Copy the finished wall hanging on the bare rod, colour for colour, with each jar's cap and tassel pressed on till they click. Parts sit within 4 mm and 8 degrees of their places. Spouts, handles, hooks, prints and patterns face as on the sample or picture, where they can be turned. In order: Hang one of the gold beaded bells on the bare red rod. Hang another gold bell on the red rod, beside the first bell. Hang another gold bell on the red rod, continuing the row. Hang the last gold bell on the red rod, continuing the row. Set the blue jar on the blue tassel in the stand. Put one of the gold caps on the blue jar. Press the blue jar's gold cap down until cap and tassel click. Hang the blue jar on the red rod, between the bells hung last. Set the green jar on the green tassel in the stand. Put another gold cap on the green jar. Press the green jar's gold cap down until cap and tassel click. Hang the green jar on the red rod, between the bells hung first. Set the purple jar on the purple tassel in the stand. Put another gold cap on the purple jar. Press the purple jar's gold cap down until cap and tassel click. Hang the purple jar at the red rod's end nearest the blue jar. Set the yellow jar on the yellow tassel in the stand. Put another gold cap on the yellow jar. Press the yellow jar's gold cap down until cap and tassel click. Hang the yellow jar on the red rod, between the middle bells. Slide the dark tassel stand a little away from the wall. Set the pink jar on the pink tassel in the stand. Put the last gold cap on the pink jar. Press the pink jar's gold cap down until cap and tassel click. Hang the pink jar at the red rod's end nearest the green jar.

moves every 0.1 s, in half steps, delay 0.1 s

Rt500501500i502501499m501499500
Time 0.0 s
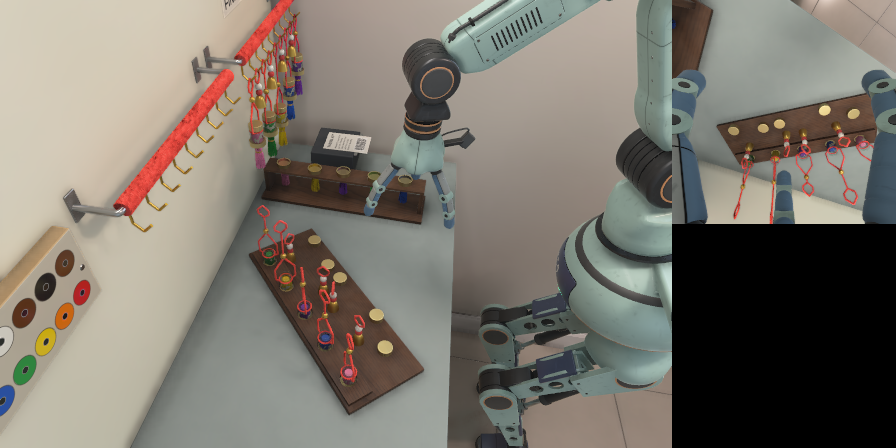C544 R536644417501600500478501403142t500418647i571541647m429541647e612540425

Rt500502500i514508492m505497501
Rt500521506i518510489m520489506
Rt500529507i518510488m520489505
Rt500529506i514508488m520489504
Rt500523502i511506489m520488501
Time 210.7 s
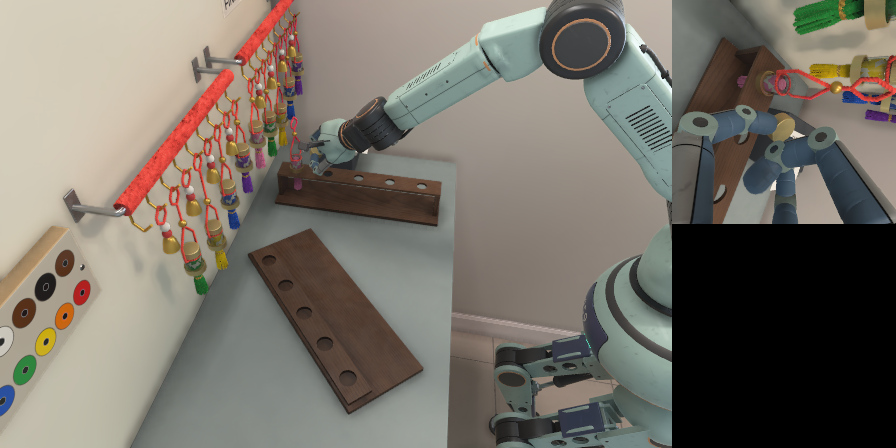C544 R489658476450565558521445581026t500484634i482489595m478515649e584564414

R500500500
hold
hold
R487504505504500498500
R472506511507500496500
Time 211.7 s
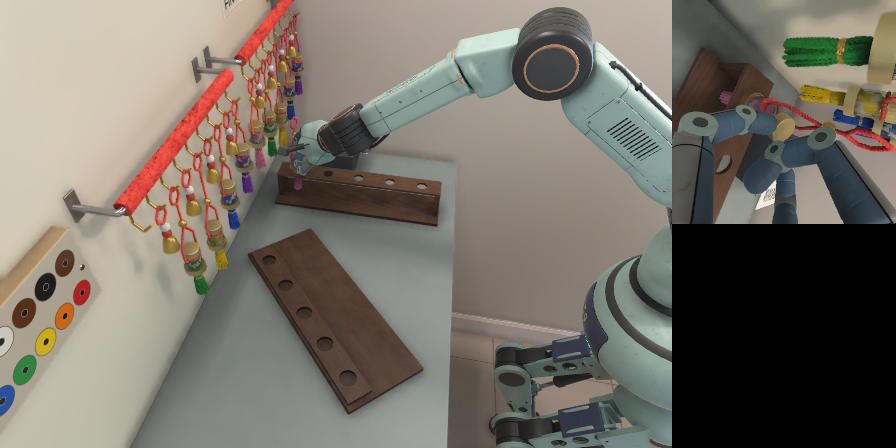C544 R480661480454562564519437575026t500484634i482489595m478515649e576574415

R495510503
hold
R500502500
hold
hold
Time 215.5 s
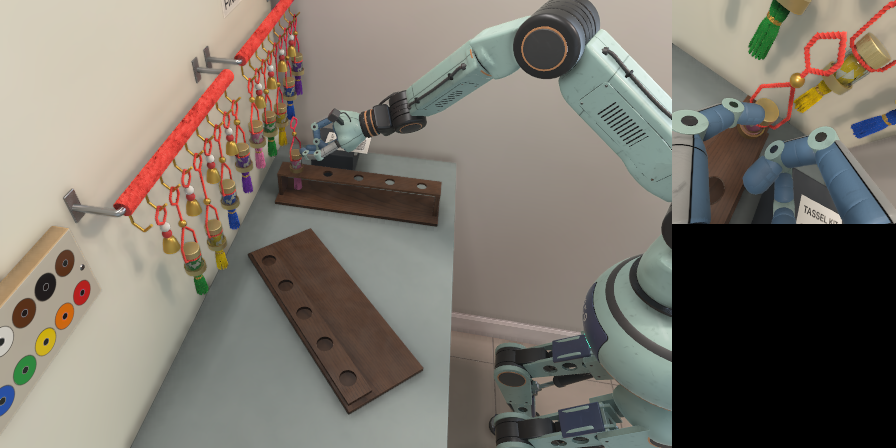C544 R483661486409540510507492599037t500472640i482489595m472516647e586576436

R475502516497498504500
R476506515
R484512509
R490514503
R493516499
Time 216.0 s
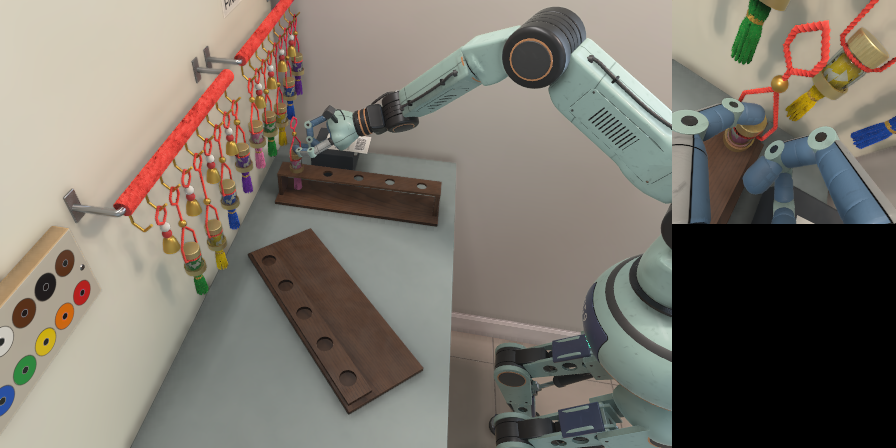C544 R478662489407537507506495600037t500472640i482489595m472516647e584582439

R493518499t500500499
R493524499t500499497
R495530498t500496497
R498532501t500495497
Rt500497497
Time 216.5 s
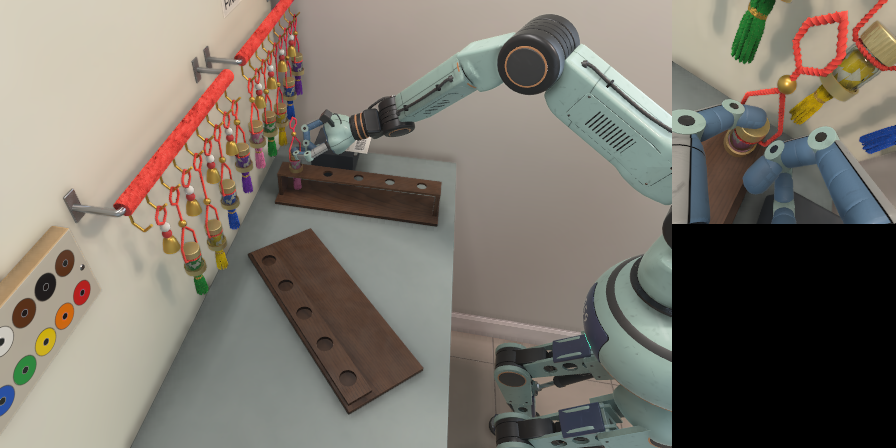C544 R476664489407536507506496600036t500474635i482489595m472516647e583585440

Rt500499498
Rt500501500
Rt500503503
R503528501t500504505
R501530502t500504507
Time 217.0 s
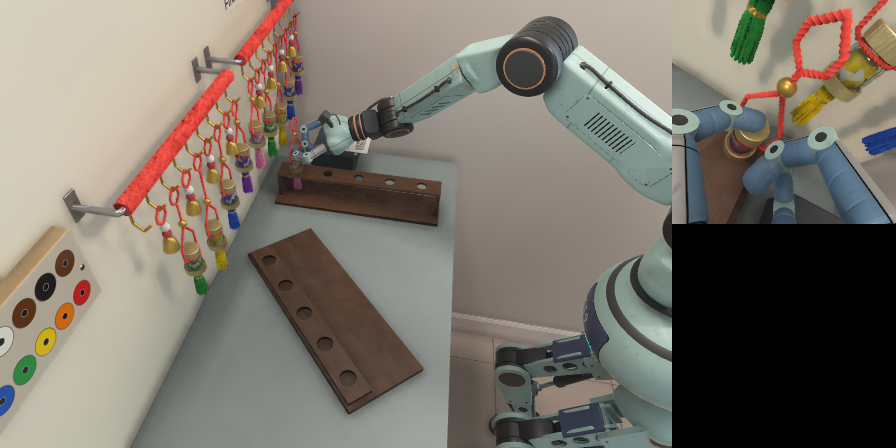C544 R476664489407535507506497600036t500475632i482489595m472516647e582585440

R500534504t500502507
Rt500499507
Rt500494506
Rt500490504
R497536506504500495500t500486502
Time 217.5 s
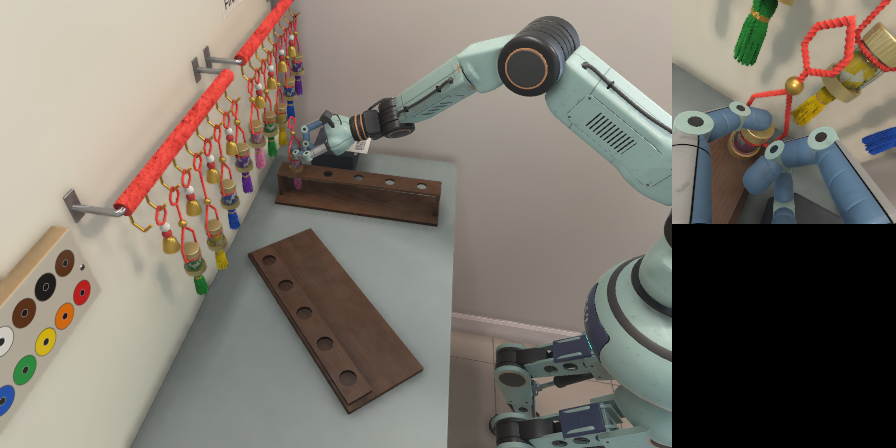C544 R476664488407535506506497600033t500479637i482489595m472516647e582585440

Rt500487500
R496536502t500488499
Rt500489500
R501538497t500492501
R504540498t500496504
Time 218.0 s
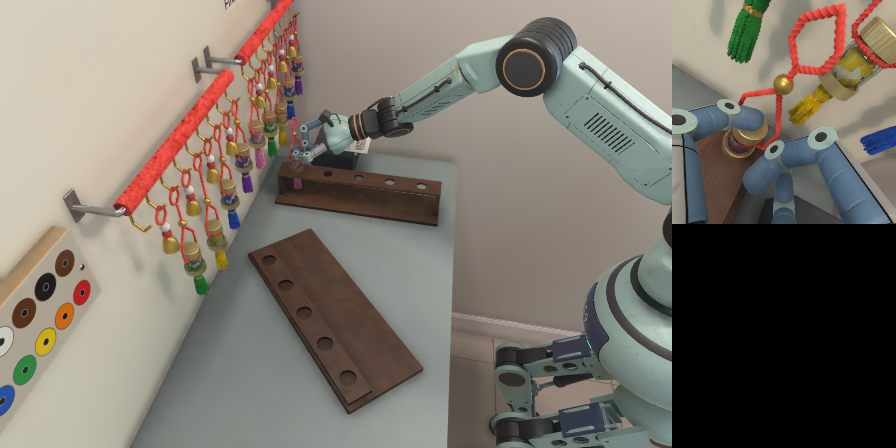C544 R476664489407535506506497600038t500472631i482489595m472516647e582586440

Rt500497505
hold
Rt500496505
hold
R501536502
R501526502
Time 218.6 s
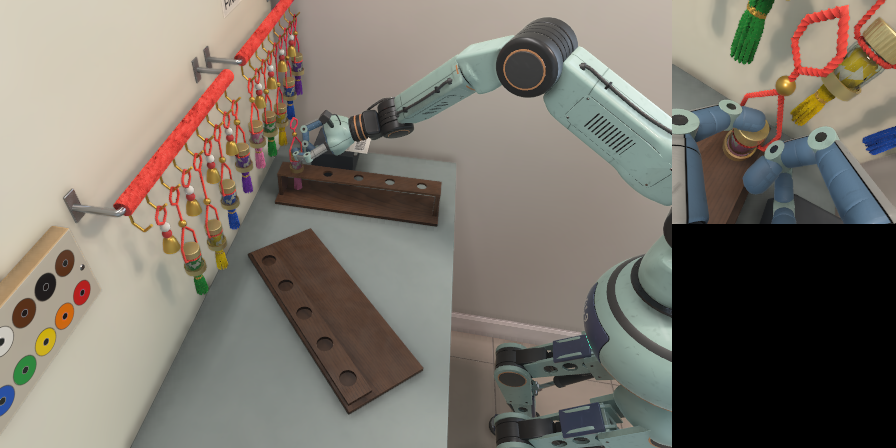C544 R476664489406535506506497600036t500474631i482489595m472516647e582586440

R501512502
R501496502
R502482499
R511480494t500498502
R524486489
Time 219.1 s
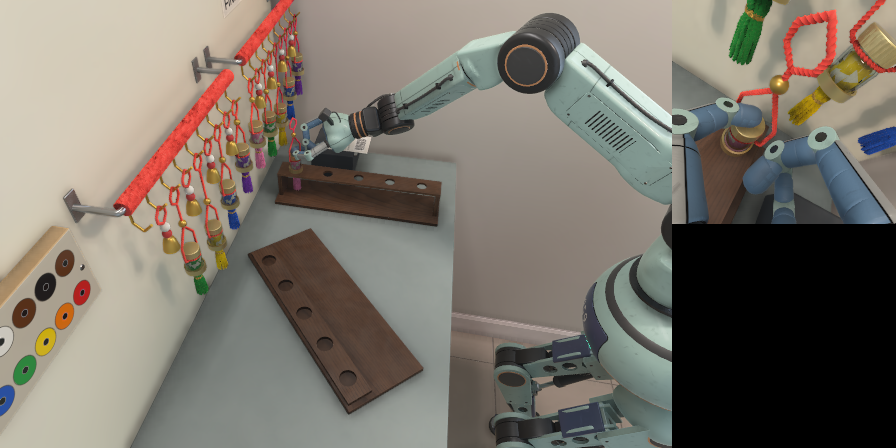C544 R476662489407537507506496600039t500470635i482489595m472516647e583583439

R537494484503500501500t500500501
R544498481504502500500
R531500486505502497500
R515502490507504496500
R505506493514506497500
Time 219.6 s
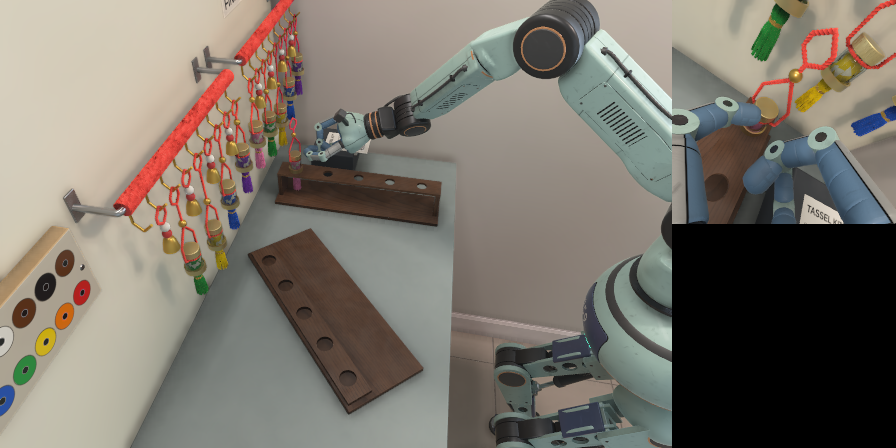C544 R485660485408537509507492599039t500469637i482489595m472516647e587575437

R503506489520508496500
R506508485526510493500
R508508482532512492500
R508510482534514491500
R508510482534514491500
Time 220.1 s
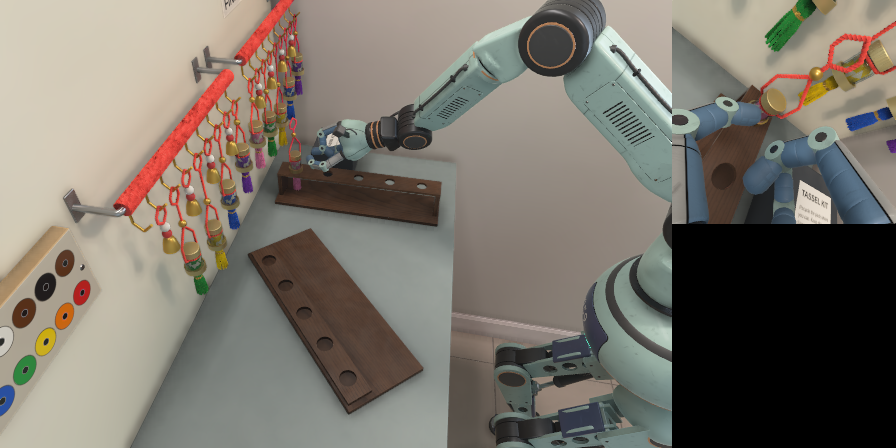C544 R487662482411538524514471595039t500469637i482489595m472516647e586572431

R507510483532514492500
R508508485530512493500
R506506490522510495500
R504504495513506495500
hold
